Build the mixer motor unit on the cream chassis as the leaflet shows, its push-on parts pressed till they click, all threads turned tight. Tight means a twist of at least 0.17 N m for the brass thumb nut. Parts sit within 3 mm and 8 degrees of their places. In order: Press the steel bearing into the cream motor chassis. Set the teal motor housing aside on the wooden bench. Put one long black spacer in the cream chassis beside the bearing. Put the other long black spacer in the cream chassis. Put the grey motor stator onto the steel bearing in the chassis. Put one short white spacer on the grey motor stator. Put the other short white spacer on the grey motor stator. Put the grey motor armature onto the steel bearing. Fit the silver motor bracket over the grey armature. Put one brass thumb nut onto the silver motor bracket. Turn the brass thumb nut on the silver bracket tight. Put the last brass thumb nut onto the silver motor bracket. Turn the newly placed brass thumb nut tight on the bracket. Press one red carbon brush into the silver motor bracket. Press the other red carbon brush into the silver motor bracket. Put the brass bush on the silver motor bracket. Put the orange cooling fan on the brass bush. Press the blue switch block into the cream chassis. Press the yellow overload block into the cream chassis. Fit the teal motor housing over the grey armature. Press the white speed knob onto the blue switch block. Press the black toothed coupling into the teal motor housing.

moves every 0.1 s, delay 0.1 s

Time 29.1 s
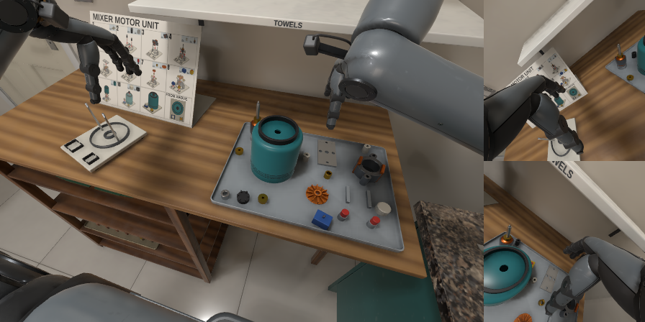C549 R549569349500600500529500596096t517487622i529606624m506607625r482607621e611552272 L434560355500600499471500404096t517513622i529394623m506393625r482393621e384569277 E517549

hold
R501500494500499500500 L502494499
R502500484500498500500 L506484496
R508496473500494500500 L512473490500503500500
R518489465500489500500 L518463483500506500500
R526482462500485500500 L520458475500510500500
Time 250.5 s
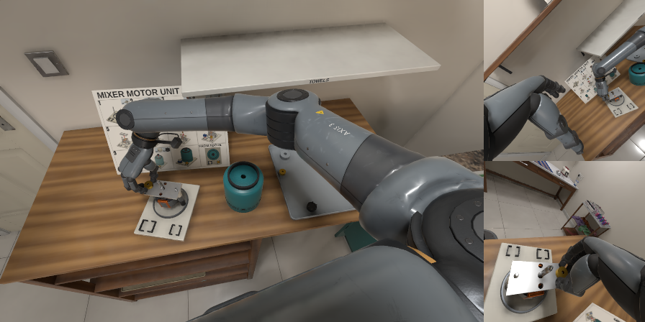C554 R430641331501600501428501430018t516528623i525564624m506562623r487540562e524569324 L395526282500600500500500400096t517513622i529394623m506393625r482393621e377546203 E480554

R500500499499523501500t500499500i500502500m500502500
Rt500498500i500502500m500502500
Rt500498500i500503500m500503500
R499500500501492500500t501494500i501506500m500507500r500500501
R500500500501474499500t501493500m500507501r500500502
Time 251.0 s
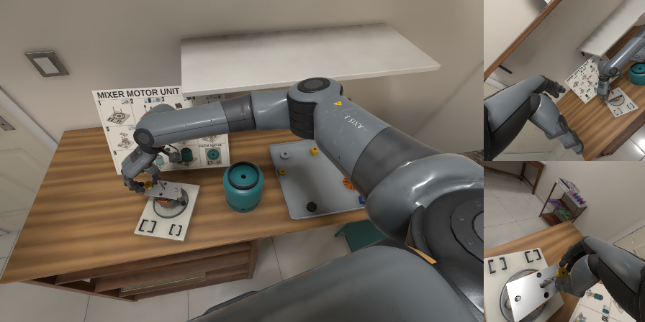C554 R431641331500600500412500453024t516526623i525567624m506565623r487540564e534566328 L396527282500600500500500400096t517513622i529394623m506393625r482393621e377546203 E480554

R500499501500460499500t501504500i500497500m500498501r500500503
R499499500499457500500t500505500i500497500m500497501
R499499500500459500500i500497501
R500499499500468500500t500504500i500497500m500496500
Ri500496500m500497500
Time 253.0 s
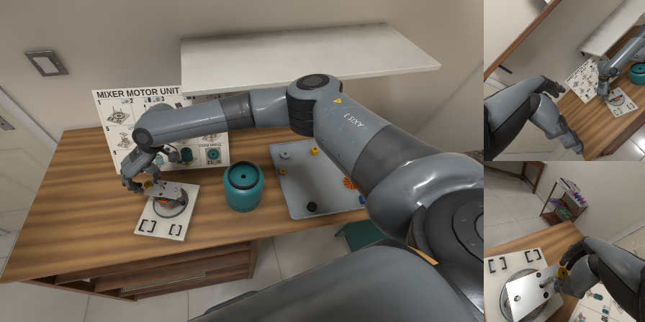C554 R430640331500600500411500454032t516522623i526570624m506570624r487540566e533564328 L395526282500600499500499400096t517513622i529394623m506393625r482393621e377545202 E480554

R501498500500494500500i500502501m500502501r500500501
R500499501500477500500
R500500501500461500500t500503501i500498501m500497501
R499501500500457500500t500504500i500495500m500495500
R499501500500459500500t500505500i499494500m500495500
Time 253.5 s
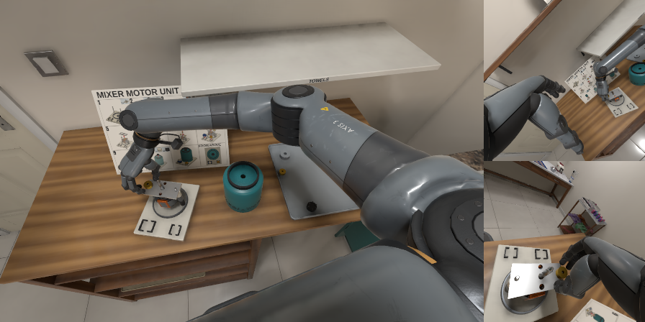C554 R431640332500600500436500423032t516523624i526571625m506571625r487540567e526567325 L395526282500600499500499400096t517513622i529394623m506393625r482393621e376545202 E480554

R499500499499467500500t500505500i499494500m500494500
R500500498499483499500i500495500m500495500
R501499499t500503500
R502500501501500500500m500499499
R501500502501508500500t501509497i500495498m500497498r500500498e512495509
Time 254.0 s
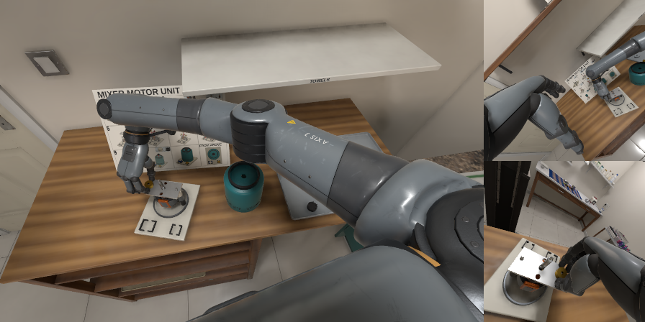C554 R431640331500600499469499405021t516527624i525564625m506564625r487540567e509568316 L396526282500600500500500400096t517513622i529394623m506393625r482393621e377545203 E480554

R501500501501524500500t502514496i499492498m500495498r500500497
R501500500500538500500t501508498i500494498m500497499e549495529
R501500499499544500500t501502500i500497500m500500501r500500501
R501500499500545500500t500498501i500501500m500502501
R501499499500532501500t500497500m500503500
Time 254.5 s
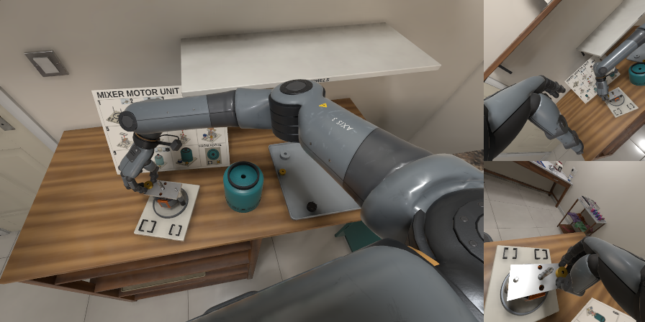C554 R431641331501600500423501436018t516529623i525565625m506562624r487540565e526565325 L395526282500600500500500400096t517513622i529394623m506393625r482393621e377546202 E480554

R500498499499514502500t501497500i500502500m500503500r500500501e513491505
Rt501497500i500502500m500503500
R499499500500500500500t500495500i500505500m500505500
R500500500500486500500t500495500i501507499m500507500
R500500500501467500500t500502500i500500499m500500501
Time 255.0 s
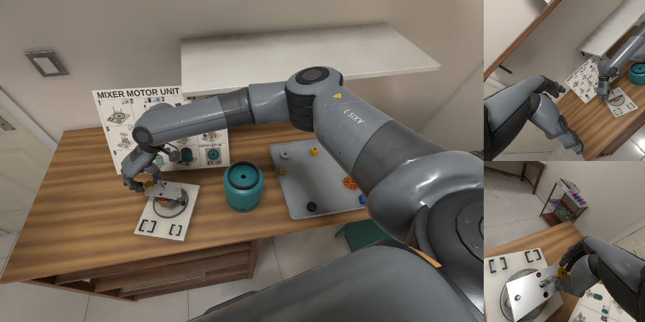C554 R431640331500600500413500451028t516524623i526569625m506568624r487540566e533561328 L396527282500600500500500400096t517513622i529394623m506393625r482393621e377546203 E480554

R500501500500457500500t501506500i499494499m500496500
R499501500500457500500i500496500m500496500
R498500500500461500500t500505500i500496500m500495500
R500500499500475499500t500499500i500501500m500499500
Rt500505499i500498500m500497499r500500499
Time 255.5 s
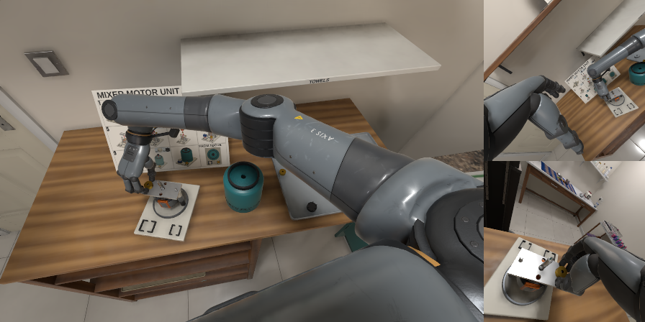C554 R431641331499600500465499406021t517528624i525566624m506565625r487540566e513567318 L396527282500600499500499400096t517513622i529394623m506393625r482393621e377546202 E480554

Rt501512497i500495499m500496498r500500497
R501499501500503500500t502515496i500494499m500495498
R500500500500517500500t502515495i500494498m500495498r500500497
R500500499501532500500t502513496r500500497
R501500498500541500500t501508498i500496499m500498499r500500499
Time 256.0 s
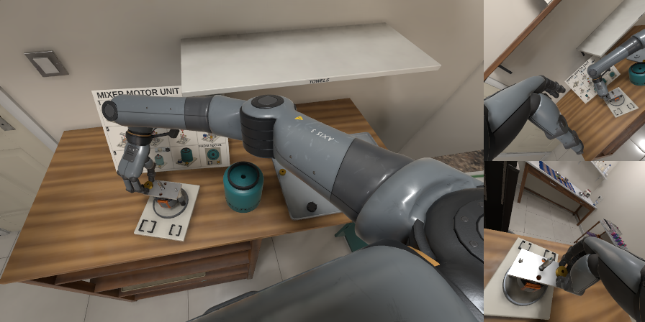C554 R431641332500600500453500412016t516531623i525566624m506562623r487540563e513568318 L396527282500600499500499400096t517513622i529394623m506393625r482393621e377546202 E480554

R501500499500545500500t500501500i500499500m500501500r500500501
R500499498500540501500t500499500i500501500m500502500r500500502
R500498498499522501500t501498500i500502500m500503500
Rt501498500i500502500m500503500
Rt501498500i500503500m500503500
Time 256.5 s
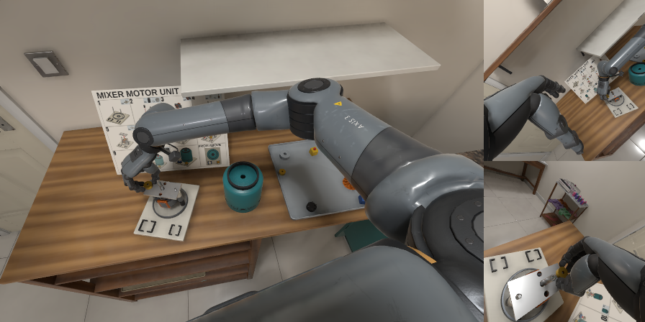C554 R431640331500600499411500454022t516528623i525567624m506565623r487540564e534566328 L395526282500600500500500400096t517513622i529394623m506393625r482393621e376546203 E480554

R499500500501493500500t501494500i500505500m500507501r500500501
R500500500501475500500t501493500r500500502
R500500501500460500500t501499500i500497500m500497501r500500503
R499500501499457500500t500500501i500496501m500496501
R499501500500458500500t500501500i500496500
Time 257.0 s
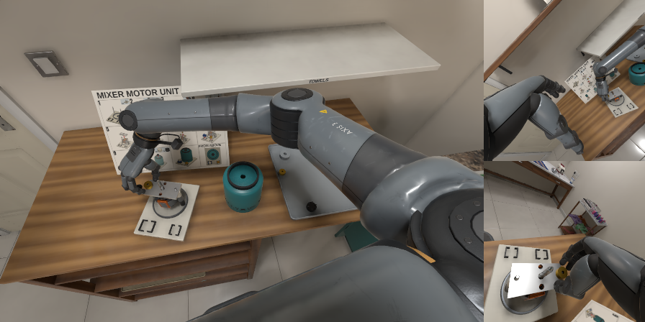C554 R430640332500600500443500418028t517523623i525569625m506567625r487540566e520569322 L395526282499600499500499400096t517513622i529394623m506393625r482393621e376546202 E480554

R500500499500468500500i500496500m500496500
R500499498500485499500t500504499i500498499m500498499
R501499500t501509498i500497499m500496498r500500498
Rt500504500i500498500m500499500r500499500
R502500502500509500500t500499501i500502501m500501501r500500501
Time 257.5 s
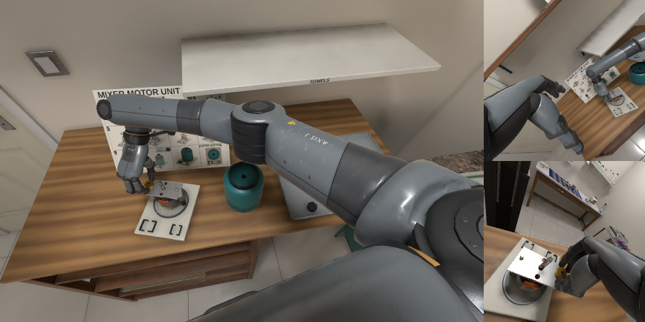C554 R431641331500600500468500405020t517527622i525565624m506563623r487540566e509568315 L396527282500600500500500400096t517513622i529394623m506393625r482393621e377546203 E480554

R500501501500524500500t501503500i500498500m500499500r500500499e537501522
R501501500501535500500t501509498i500496499m500496498r500500497
R502500499500542500500t501507498i500497499m500498499r500500498
R501500499500546501500t500499500i500502500m500504501r500500501
R501500498499534501500t500493501i501506500m500510501e529488512
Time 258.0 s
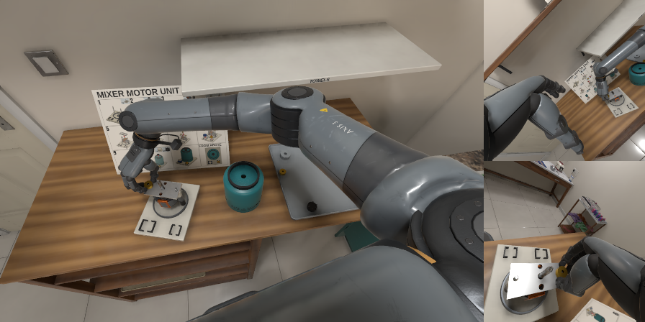C554 R431640332501600501424501436018t516529623i525566624m506562623r487540564e526568324 L395526282500600500500500400096t517513622i529394623m506393625r482393621e377546202 E480554

R500499498499515501500t500491501i501507500m500510501r500500502
Rt500493501
hold
hold
R501500500
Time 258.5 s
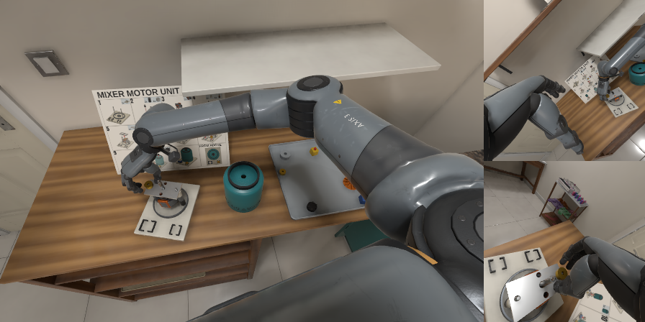C554 R431641331500600500411500454035t517521624i526573624m506572625r487540567e534565328 L396526282500600500500500400096t517513622i529394623m506393625r482393621e377546203 E480554

hold
R502500499
hold
hold
hold
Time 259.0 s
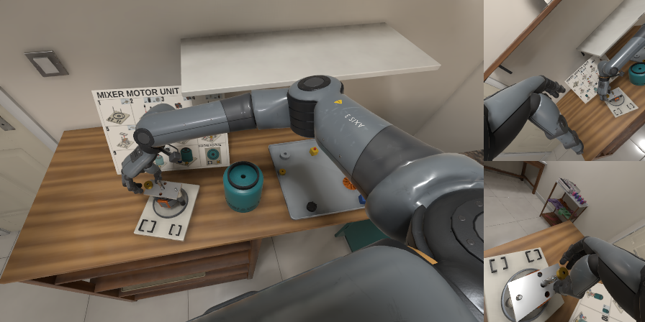C554 R431641331500600500411500454036t517520624i526573624m506573625r487540567e534565328 L395526282500600500500500400096t517513622i529394623m506393625r482393621e377546203 E480554

hold
R500499500
R500498500500497500500
R500498501500480500500
R500499501500463500500t500505500i500498500m500497500
R499500500500457500500t500507500i499492500m500495500
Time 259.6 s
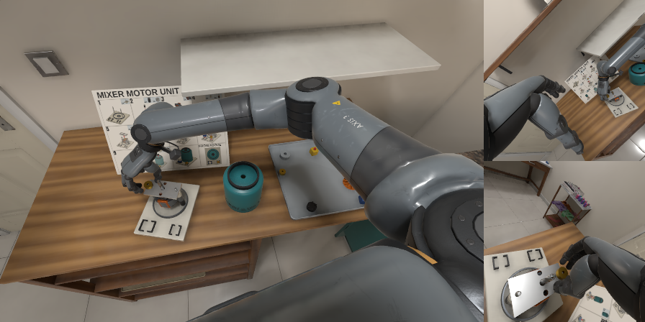C554 R431640332500600500418500443036t517520624i526573624m506573625r487540567e531566327 L395526282500600500500500400096t517513622i529394623m506393625r482393621e376546203 E480554

R498501500500458500500t500507500i499491500m500495500
R499501499500464500500t500506500i500495500m500495500
R501500498500480500500t500502500i500499500m500498500
Rt501504498i500499499m500499499
R502499501500499499500t501510497i500496499m500497498r500500497
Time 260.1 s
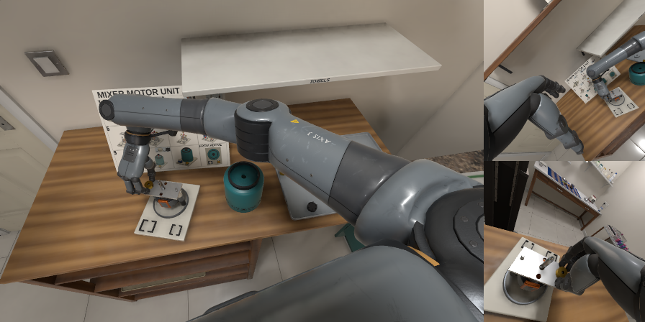C554 R431641331499600500468499405022t517527624i525566625m506566625r487540567e511568316 L396527282500600499500499400096t517513622i529394623m506393625r482393621e377546203 E480554

R501500501500505499500t502516495i499493498m500494497
R499500500500520500500t501511497i500494499m500496499r500500497e529500518
R499500499501534500500t501511497i499493498m500496499r500500497
R500500499500542500500t500506499i500496499m500499500r500500499
R500500499500545501500t500500499i500501500m500501500r500500501e545492520
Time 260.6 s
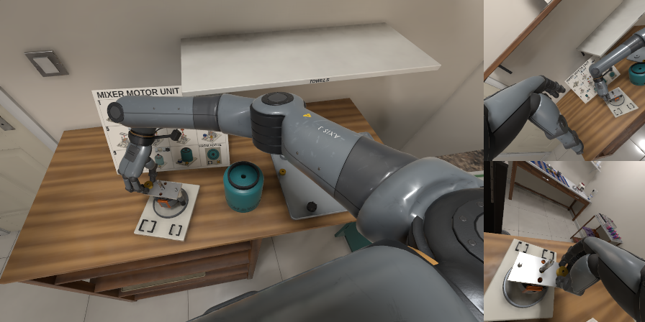C554 R431641332501600501445501417017t517531623i525565624m506563623r487540563e520568322 L395526282500600500500500400096t517513622i529394623m506393625r482393621e377546203 E480554

R500500499500537501500t500499500m500502500
R499499499499519501500t501498500i500502500m500502500
Rt501498500i500502500m500503500
R499499500t501497500i500503500m500503500
R500499500500491500500t500494500i500505500m500505500r500500501
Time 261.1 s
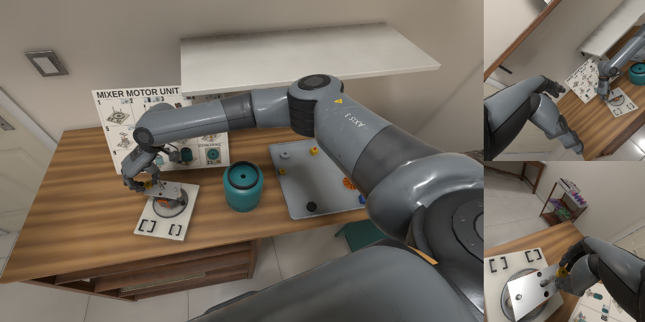C554 R431640331500600500411500454022t517528623i525567624m506566623r487540564e534565328 L395526282500600500500500400096t517513622i529394623m506393625r482393621e377546203 E480554

R501499500500473500500t500493501m500504501r500500502
R500500500500460500500t500503501i500496500m500497501r500500503
R499501500500457500500t500504500i500496500m500497501
R498501500500459500500t500506500m500496500
R499500499500470500500t500504500i500496500m500496500
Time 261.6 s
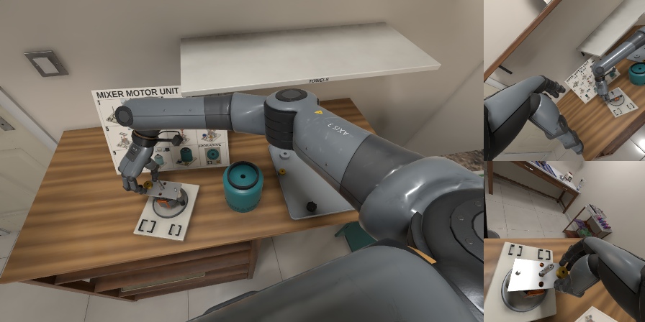C554 R431640332499600500444500417025t517526624i525568624m506568624r487540567e520569322 L395526282499600499500499400096t517513622i529394623m506393625r482393621e376545202 E480554

R501500498500486499500t500503500i500499500m500499500r500500499
R502499500t500508498i500497499m500497499r500500498
Rt501514496i500495499m500496498r500500497
R500500500500510500500t502515495i500494498m500494497r500500497e514499509
R499500500500527500500t502515496i499492498m500494498r500500497
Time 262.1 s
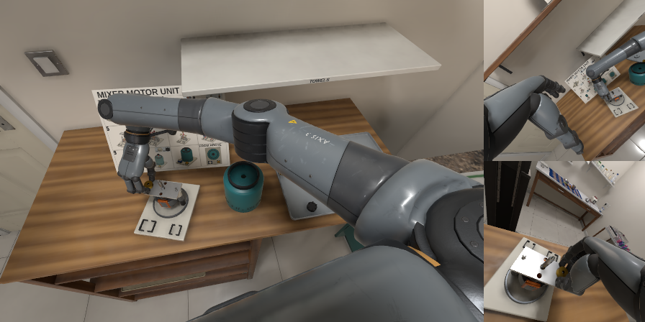C554 R431640332500600500468500405018t516530623i525566624m506564624r487540565e509568316 L395526282500600499500499400096t517513622i529394623m506393625r482393621e377546203 E480554

R500500499500538500500t502511497i499493498m500495499e551498527
R501500499500543500500t500504499i500497500m500499500r500500501
R500500499500544500500t500499500i500501500m500502500
R500499499500530501500t500498500i500502500m500502500
R499498499500512501500t500498500i500502500m500503500
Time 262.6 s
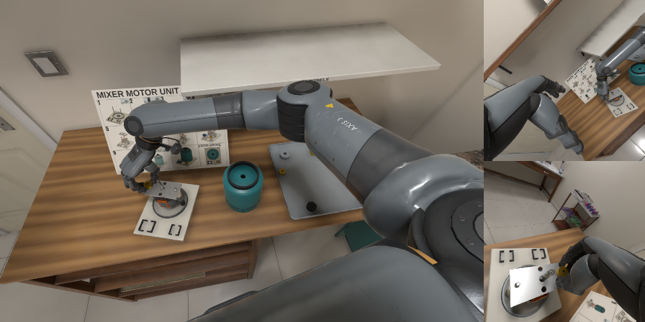C554 R431640332501600500417501444018t516530623i525566624m506564623r487540564e531565327 L395526282500600500500500400096t517513622i529394623m506393625r482393621e376546203 E480554

Rt500498500i500503500m500503500
R500500500500499500500t500494500i500505500m500505500
R500500501500484500500t501493500m500505501r500500501
R500500501500465500500t501500500i500499500m500500501r500500503
R500500500500457500500t500505500i500496500m500497501
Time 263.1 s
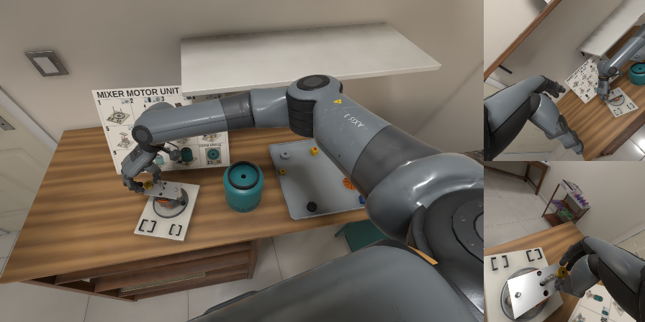C554 R431640332500600500416500446030t516524623i526571624m506569624r487540564e532565327 L395526282500600500500500400096t517513622i529394623m506393625r482393621e377546203 E480554

R499501500500457500500t500505500m500496500e448501477
R498500500500462500500t500504500i500496500m500495500
R500499498500477499500t500499500i500501500m500499500
R501500498500492499500t500503500i500499500m500499500r500500499
Rt501510498i500496499m500496498r500500497
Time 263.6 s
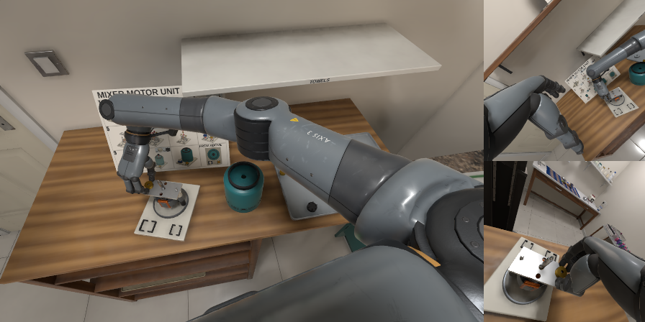C554 R431641331500600500467500405022t517527623i525567624m506565624r487540567e510567316 L396527282500600499500499400096t517513622i529394623m506393625r482393621e377546203 E480554

R502500501500504500500t502517495i499492498m500493497
R501500501500518500500r500500497
R500500499500533500500t502515496i499492498m500494498r500500497e550510524
R501500498500542500500t501507498i500496499m500497499r500500499
R501500499500546500500t500500501i500499500m500501500r500500501
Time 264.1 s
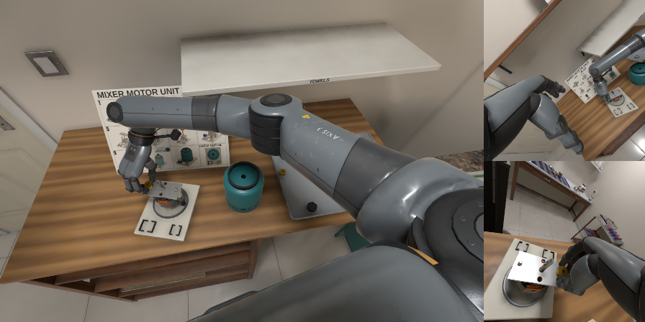C554 R431641332500600500446500416016t516531622i525566624m506562623r487540563e520569321 L396527282500600500500500400096t517513622i529394623m506393625r482393621e377546202 E480554

R500500499500538501500t500499500i500501500m500502500r500500502
R500500498500520501500t500498500i500502500m500502500
Rt501498500i500503500m500502500
Rt501497500i500503500m500503500
Rt501494500i500504500m500507500r500500501
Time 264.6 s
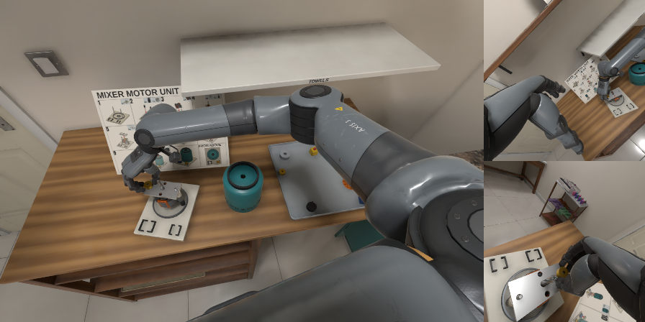C554 R431641331500600500411500454022t516528623i525567624m506565623r487540564e535569327 L395526282500600500500500400096t517513622i529394623m506393625r482393621e376546203 E480554

Rt501493500i500504500m500506501r500500502
Rm500505501
R500499500t500498500
hold
R499498501500493500500
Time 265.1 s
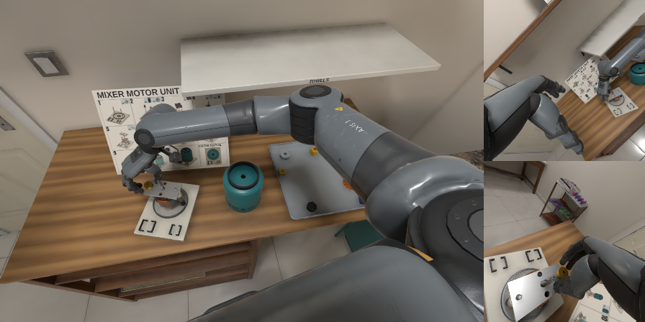C554 R431641331500600500412500453035t517521623i526572624m506572624r487540566e535569327 L395526282500600500500500400096t517513622i529394623m506393625r482393621e376546203 E480554

R500499501500475500500
R500500501500460500500t500504500i500497500m500496500
R499500500499457500500i499491500
R499500500500459500500t500504500m500495500
R500500499500468500500t500504500i500496500m500495500
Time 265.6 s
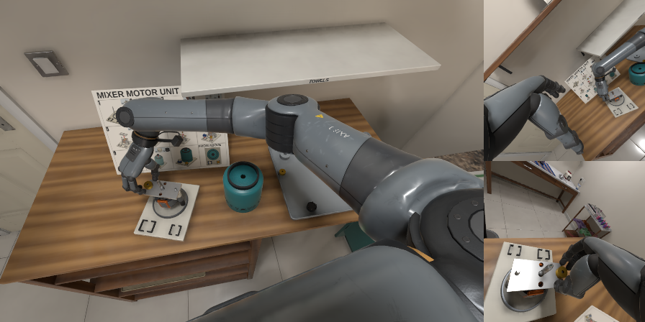C554 R431640332499600500443500418029t517524623i526569624m506570624r487540566e521571322 L395526282499600499500499400096t517513622i529394623m506393625r482393621e376546202 E480554

R501500499500484499500i500502500m500496500
Rt500503500m500496500
Rt500503500i500502500
R501500501501510500500i500497500m500499500e515500511
R500500501501526500500t501508498i499494499m500497498r500500498
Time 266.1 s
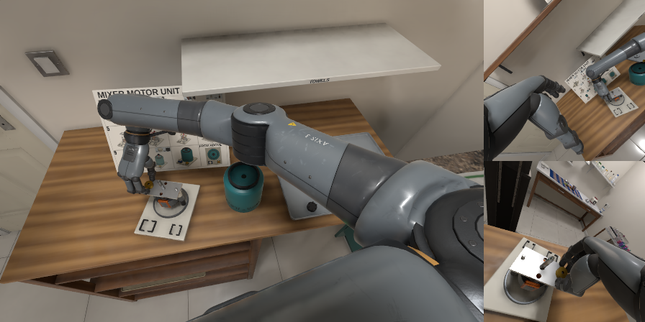C554 R431641331500600499469499405022t517527623i525568625m506564624r487540566e509569315 L395526282500600500500500400096t517513622i529394623m506393625r482393621e377546203 E480554

R501501499500537500500t501510497i499493499m500496498r500500497
R501501499499543500500t501506498i500496499m500499499r500500498e551499522
R501500499500545501500t501498500i500502500m500505501r500500501
R501499498500532501500t501492501i501507500m500510501r500500503
R500498498499513501500t500491501i501507500m500510501
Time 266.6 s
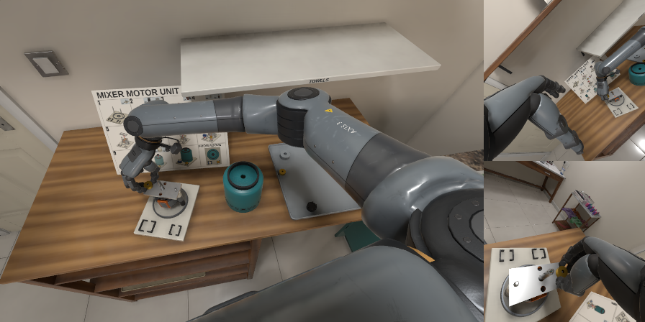C554 R431641332501600501418501443019t516530623i525566625m506564624r487540564e531568326 L395526282500600500500500400096t517513622i529394623m506393625r482393621e376546203 E480554

Rt500492501
R499500500500499500500t500496500m500502500
R500500501500484500500
R500500501500465500500t500504500i500499500m500498500
R500500500500457500500t500506500i499493500m500495500
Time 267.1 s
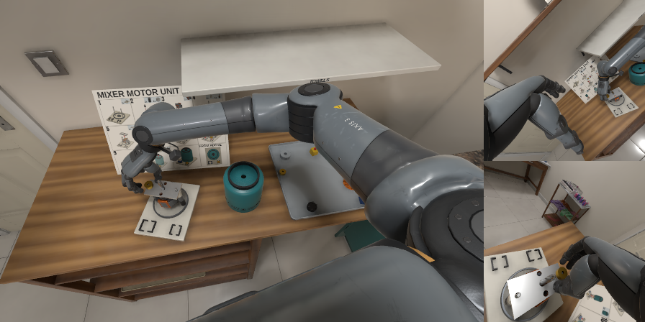C554 R431640332500600500416500446036t517521623i526573625m506573624r487540567e533568327 L396526282500600500500500400096t517513622i529394623m506393625r482393621e377546203 E480554

R499500500500458500500t500505500i499490500
R498500500500462500500t500504500i500495500m500495500
R499500499500476500500t500504500i500499500m500495500
R501500499i500501500m500495500
Rt500499500i500499500m500500499
